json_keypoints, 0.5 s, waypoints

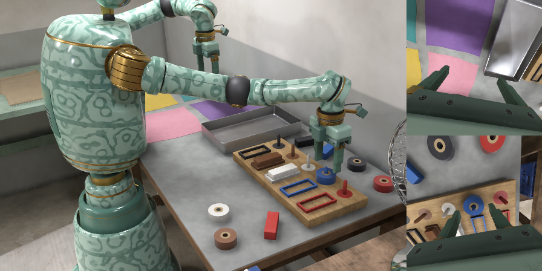R 498 -587 87, -1 -1 -100, 0 -100 1, 64. L 410 -37 200, 0 0 -100, 0 -100 0, 110. Base. Camera -166 -1363 689, 33 83 -45, 91 -41 -8
{"right": {"points": [499.0, -586.7, 206.9, 498.2, -545.3, 86.6, 498.3, -629.5, 87.2]}, "left": {"points": [410.6, -37.0, 319.8, 410.6, -102.1, 199.8, 410.2, 27.9, 199.8]}, "base": [0.0, 0.0, 0.000]}

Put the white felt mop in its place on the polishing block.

{"right": {"points": [493.1, -586.2, 214.1, 492.1, -543.1, 93.9, 492.1, -630.3, 94.3]}, "left": {"points": [410.5, -36.9, 319.8, 410.5, -101.9, 199.8, 410.1, 28.1, 199.8]}}
